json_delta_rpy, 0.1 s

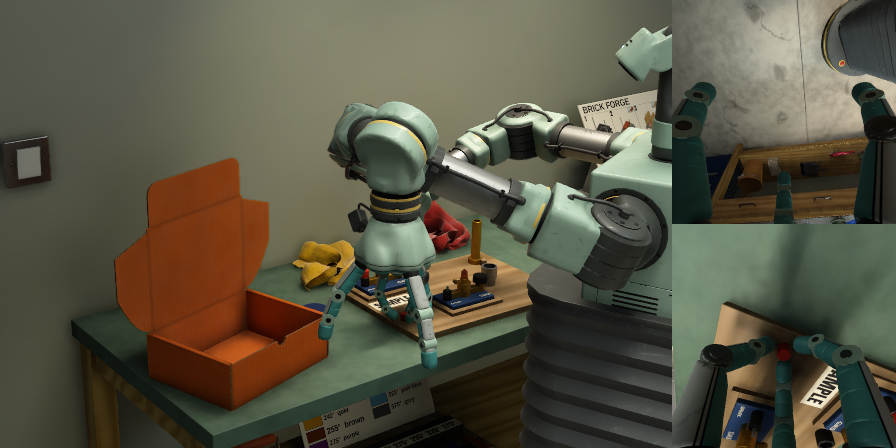R 520 -70 33, 0 0 -100, 86 -51 0, 23, tips 0 -20 146, 17 10 147, -16 9 146. L 183 582 334, 0 0 -100, 0 -100 0, 142, tips 0 82 147, 71 -41 147, -71 -41 147. Base. Camera -419 1669 913, 50 -80 -33, -85 -53 0

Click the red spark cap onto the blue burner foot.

{"right": {"rotation": {"roll": 0.0, "pitch": 0.0, "yaw": 0.6}, "grip": 0.10, "thumb": {"thumb_x": 0.0, "thumb_y": 1.5, "thumb_z": 0.0}, "index": {"index_x": -2.1, "index_y": -1.0, "index_z": 0.1}}}
